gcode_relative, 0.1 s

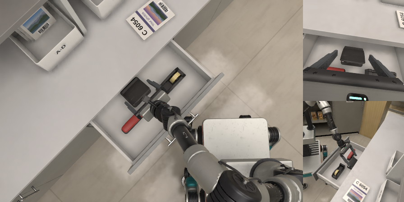R 381 511 856, 46 46 -76, 71 -71 0, 128. Camera 215 457 1917, 12 0 -99, -2 -100 0

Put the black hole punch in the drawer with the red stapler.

G91 G1 X-5.9 Y-5.3 Z23.1
